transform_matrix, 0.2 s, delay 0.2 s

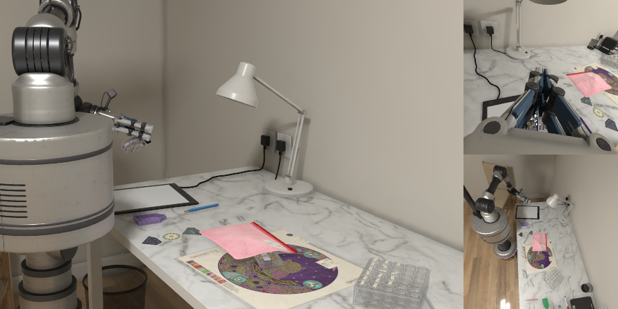R 511 -74 226, 19 -94 -30, -98 -20 0, 2. Camera -1268 -759 631, 95 22 -24, 23 -97 2
matrix: 0.058 -0.980 0.192 0.511 -0.291 -0.200 -0.936 -0.074 0.955 -0.001 -0.297 0.226; gripper: 0.002

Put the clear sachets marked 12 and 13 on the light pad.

matrix: 0.087 -0.968 0.236 0.532 -0.358 -0.251 -0.899 -0.067 0.930 -0.006 -0.368 0.167; gripper: 0.005
